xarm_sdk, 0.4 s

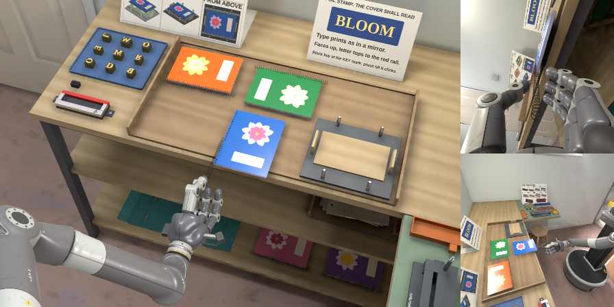R 722 -8 20, 100 3 -1, 0 -21 -98, 29, tips 0 -27 176, 30 24 178, 0 25 178, -30 24 178. Base. Camera -32 -344 1303, 56 19 -81, 32 -95 -1
arm.set_servo_cartesian([722.2, -7.5, 19.9, -90.3, -12.1, -88.2])
arm.set_gripper_position(161)
arm.move_thumb(0.0, -27.0, 176.0)
arm.move_index(30.3, 24.2, 178.1)
arm.move_middle(0.0, 25.0, 178.3)
arm.move_ring(-30.3, 24.3, 177.9)
base.move(0.0, 0.0, 0.0)

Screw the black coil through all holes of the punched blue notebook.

arm.set_servo_cartesian([723.5, -4.3, 18.8, -90.4, -12.1, -89.5])
arm.move_thumb(0.0, -27.3, 175.9)
arm.move_index(30.3, 24.0, 178.0)
arm.move_middle(0.0, 25.5, 178.6)
arm.move_ring(-30.3, 23.9, 178.1)
base.move(-0.1, 0.0, 0.0)
